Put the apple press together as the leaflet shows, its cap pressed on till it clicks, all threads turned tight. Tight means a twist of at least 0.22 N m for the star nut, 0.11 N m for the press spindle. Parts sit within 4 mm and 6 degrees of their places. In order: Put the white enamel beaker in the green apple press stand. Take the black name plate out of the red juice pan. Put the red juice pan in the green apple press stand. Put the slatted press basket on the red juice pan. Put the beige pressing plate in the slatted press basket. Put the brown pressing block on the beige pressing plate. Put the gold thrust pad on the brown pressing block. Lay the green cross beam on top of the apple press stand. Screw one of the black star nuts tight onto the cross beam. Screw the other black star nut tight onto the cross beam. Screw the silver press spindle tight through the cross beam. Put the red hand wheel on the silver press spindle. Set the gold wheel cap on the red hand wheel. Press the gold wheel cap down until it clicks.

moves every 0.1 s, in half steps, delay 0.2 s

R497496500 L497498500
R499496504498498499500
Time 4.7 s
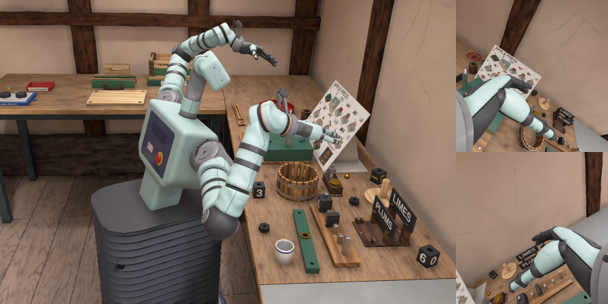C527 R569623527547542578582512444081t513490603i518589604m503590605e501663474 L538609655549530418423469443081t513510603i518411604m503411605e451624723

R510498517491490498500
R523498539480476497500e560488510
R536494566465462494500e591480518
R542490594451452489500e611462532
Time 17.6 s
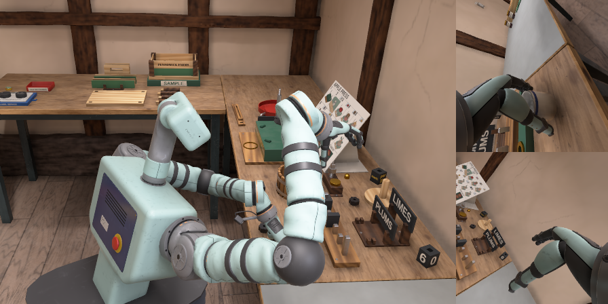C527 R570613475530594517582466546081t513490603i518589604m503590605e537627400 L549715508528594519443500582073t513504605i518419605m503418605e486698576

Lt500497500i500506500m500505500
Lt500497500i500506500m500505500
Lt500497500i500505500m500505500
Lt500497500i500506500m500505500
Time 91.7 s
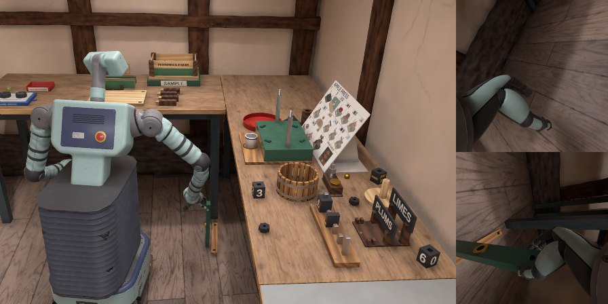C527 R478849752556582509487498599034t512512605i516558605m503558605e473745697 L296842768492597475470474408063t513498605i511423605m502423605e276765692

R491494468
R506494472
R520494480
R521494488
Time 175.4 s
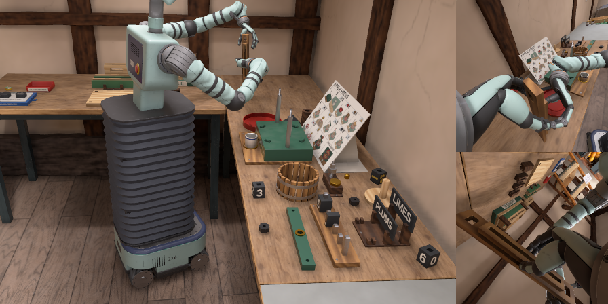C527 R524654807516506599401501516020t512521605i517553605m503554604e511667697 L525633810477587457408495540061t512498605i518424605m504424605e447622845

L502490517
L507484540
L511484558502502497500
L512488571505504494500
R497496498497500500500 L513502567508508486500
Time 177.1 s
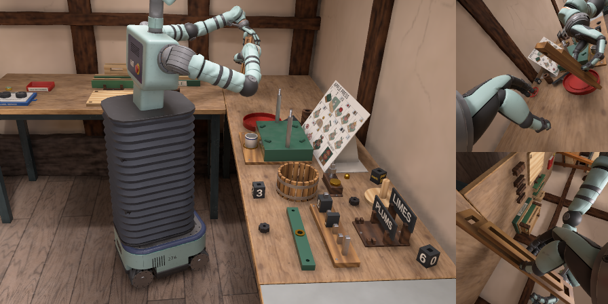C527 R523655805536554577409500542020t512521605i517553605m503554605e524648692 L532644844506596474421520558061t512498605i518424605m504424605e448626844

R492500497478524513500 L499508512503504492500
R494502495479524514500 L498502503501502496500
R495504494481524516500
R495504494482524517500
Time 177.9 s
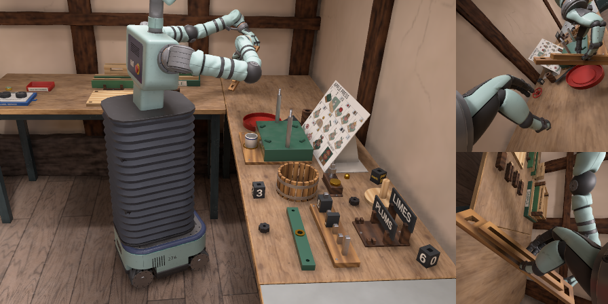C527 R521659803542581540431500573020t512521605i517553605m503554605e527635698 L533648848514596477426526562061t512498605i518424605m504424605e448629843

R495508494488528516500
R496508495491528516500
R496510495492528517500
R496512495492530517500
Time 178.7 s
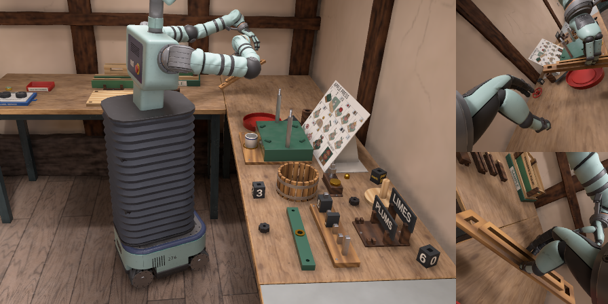C527 R520666801529595511470499595020t512521605i517553605m503554605e526631702 L533648848514596477425526561061t512498605i518424605m504424605e448628843

Rt504521493i499485495
hold
R500496497
hold
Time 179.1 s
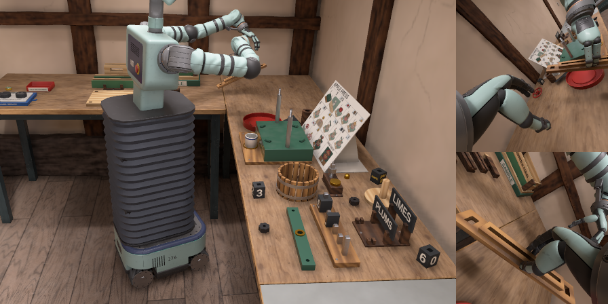C527 R519667800524597506479499598020t512521605i517553605m503554605e526631703 L533648848514596477425526561061t512498605i518424605m504424605e448628843

hold
hold
L498496493
hold
hold
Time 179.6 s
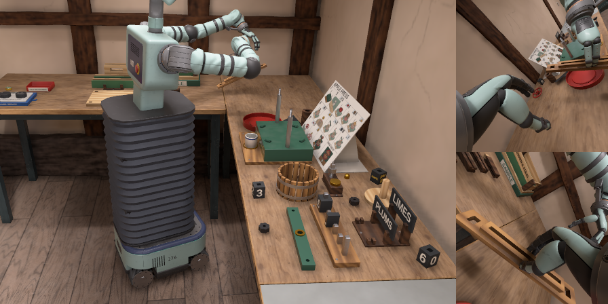C527 R520667800524597507479499598020t512521605i517553606m503554605e526631703 L533648848514596477425526561061t512498605i518424605m504424605e448628843

hold
R498504496500514507500
R498512493499528514500
R496516492499532514500
R498518493500532513500
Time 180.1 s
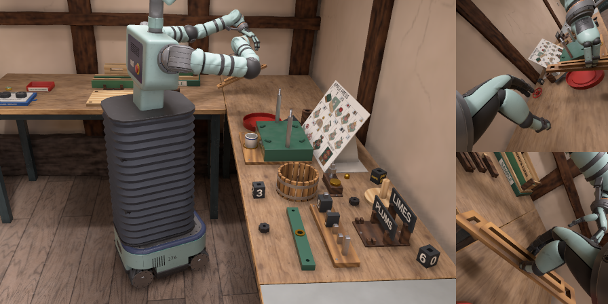C527 R519668800522597505484498599019t513522604i516553606m503554605e526632703 L533648847514596477425526561061t512498605i518424605m504424605e448629843

R499518492502532514500
R497516490502532514500
R496518492502532511500
R498518493503532510500
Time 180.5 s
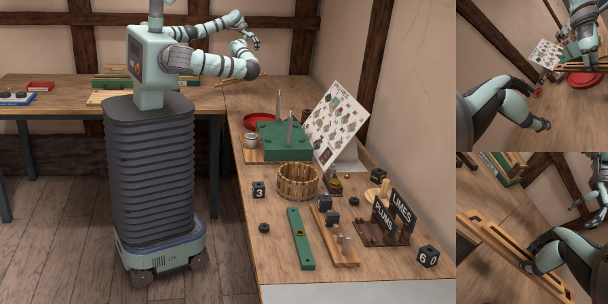C527 R519673799512599501508498600019t513522604i516553606m503554605e525634703 L533648847514596477425526561061t512498605i518424605m504424605e448629843

R498520493504532511500 L497496498
R496520492506532509500t502519494m501497499
R497522490504534508500
R496522492504534508500
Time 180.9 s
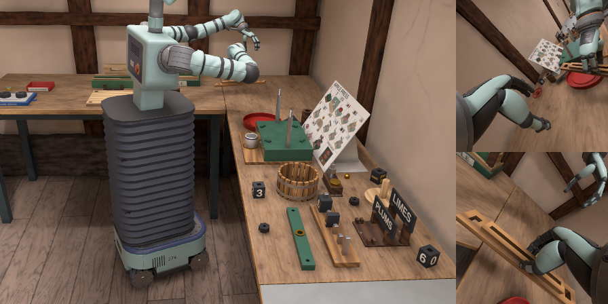C527 R518678798502600502536497593019t513522604i516553606m503554605e524639702 L533648848514596477425526561061t512498605i518424605m504424605e448629843

R496522492505534506500
R496522492506534505500
R496522492506534505500
R496524492505534504500
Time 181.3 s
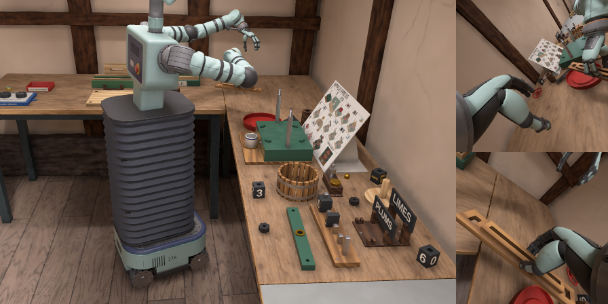C527 R518683797498600505557497582019t513522604i516553606m504554605e523643702 L533648848514596477425526561061t512498605i518424605m504424605e448629843

R496524492505534504500
R494524491505534504500 L498496496
R494526491503534502500
R495526494504534501500
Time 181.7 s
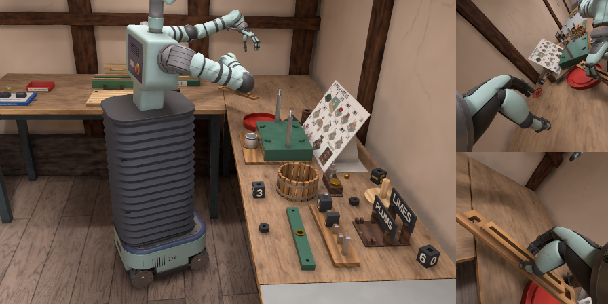C527 R517690795496599510578496562019t513522604i516553606m504554605e519650704 L533648848514596477425526561061t512498605i518424605m504424605e448629843

R496528492504534501500e481522516
R496526492503534500500t501519494i501484494
R496526492502534501500
R495526494502534501500
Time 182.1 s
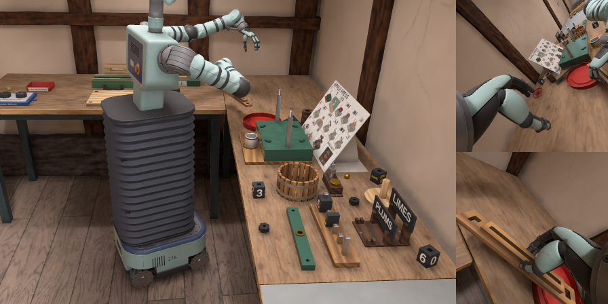C527 R516697794498599514592496539019t513522604i517553606m504554605e514656707 L533648848514596477425526561061t512498605i518424605m504424605e448628843

R495522494501528498500
R496516495501520498500
R496512495500516500500
R498508493500512500500t504519494m499495499
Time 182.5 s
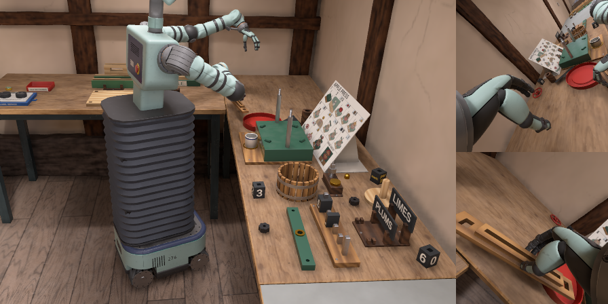C527 R515703794502599515598496517019t511522604i519552606m504555605e509662710 L533648848514596477425526561061t512498605i518424605m504424605e448628843

R498506496500510500500
R498504496500510500500
hold
Rt505519494
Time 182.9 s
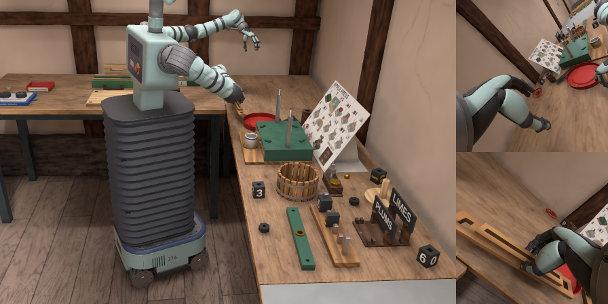C527 R515706793503599514600496507019t511522604i519552606m503555606e506664712 L533648848514596477425526561061t512498605i518424605m504424605e448628843

R500496497
hold
hold
hold
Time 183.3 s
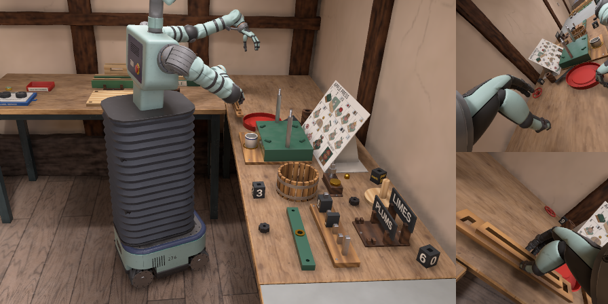C527 R515706793503599514600496506019t513522604i519552606m503555606e506664712 L533648848514596477425526561061t512498605i518424605m504424605e448628843

R498488499501492498500
R498478499501482498500
R498468496500472500500e530474483
R499464494500466500500e537466477
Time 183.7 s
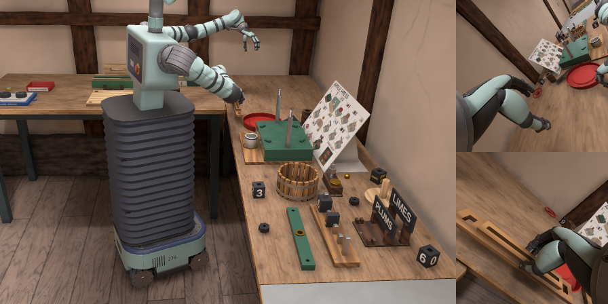C527 R515705793503599515599495510019t513522605i519552606m503554606e508663710 L533648848514596476425526561061t512498605i518424605m504424605e448628843

R500464497500464500500
R500466497500464500500
R500466497500464500500
R500468497500464500500
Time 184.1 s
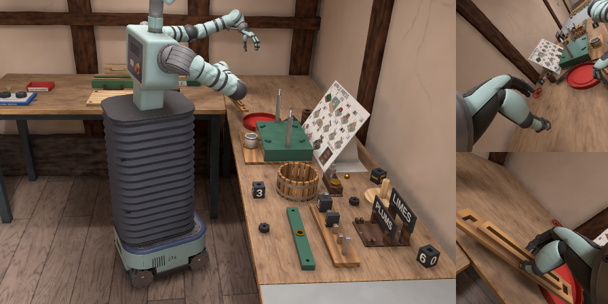C527 R515698793499599515593495535019t513522605i519552606m503554606e515656705 L533648848514596477425526561061t512498605i518424605m504424605e448628843

R498470499500464500500
R500472497500464500500
R501474498500464500500
R501476498500464500500
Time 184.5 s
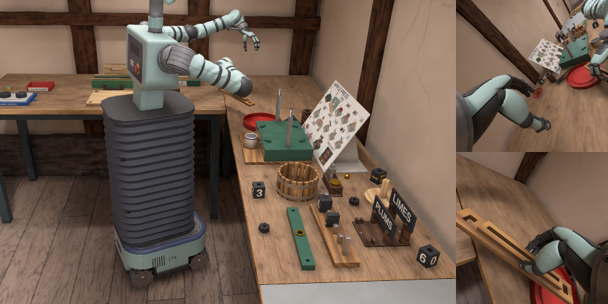C527 R515693793496599514582495557019t513522605i519552606m503554606e519652701 L533648848514596476425526561061t512498605i518424605m504424605e448628843

R498478499500464500500i497484493m501496498
R500478497500464500500
R500480497500464500500
R497482498500462500500
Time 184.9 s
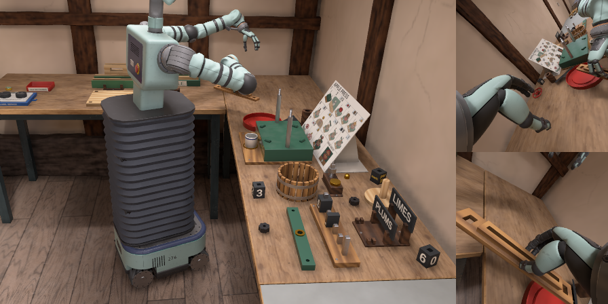C527 R515688793493599512563495578019t513522605i519552606m503554606e523647697 L533648848514596477425526561061t512498605i518424605m504424605e448628843

R498482499500464500500
R500484497500464500500
R500486497500464500500
R498486499500464500500
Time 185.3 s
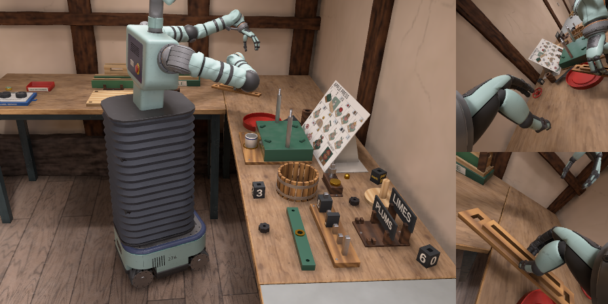C527 R515684793490599509536495593019t514522605i516553605m504553605e526642694 L533648848514596477425526561061t512498605i518424605m504424605e448628843

R498486499501464498500t501519494i501484494
R498488499501462498500
R497490498500462500500
R497490498502464501500
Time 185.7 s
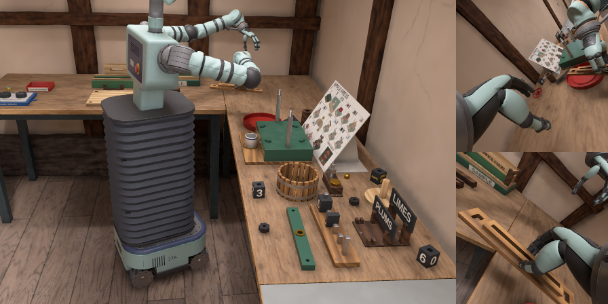C527 R515682793488599507512495599019t514522605i517553605m504553605e526639694 L533648848514596477425526561061t512498605i518424605m504424605e448628843

R498490499500464500500
R498492499500464500500
R498492499501464498500
R497494498501462498500
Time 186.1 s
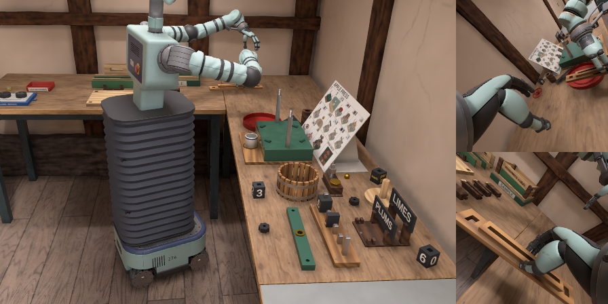C527 R515681793486599503484495599019t513522604i518552605m504554605e526639696 L533648847514596477425526561061t512498605i518424605m504424605e448628843

R500494497500462500500
R498496499500464500500
R498496499501464498500
R497494498501464498500
